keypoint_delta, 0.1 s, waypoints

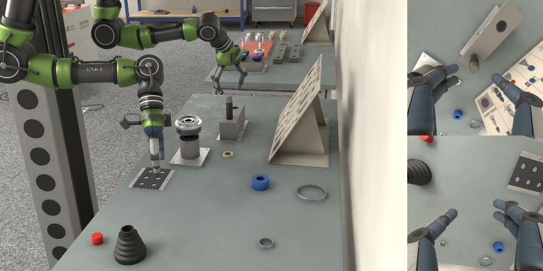R -149 550 1060, 0 100 0, -8 0 100, 61, tips 0 -39 146, 12 38 146, -12 39 146. L 69 515 1540, 0 100 0, 93 0 36, 55, tips 0 37 145, 12 -35 146, -12 -36 146. Base. Camera 706, -2 41 91, 100 5 0

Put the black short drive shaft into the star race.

R500500500500500495500500504t500501500i500500500m500500500 L498535501482501492521501506t500488500i500511500m500512500 B501500500
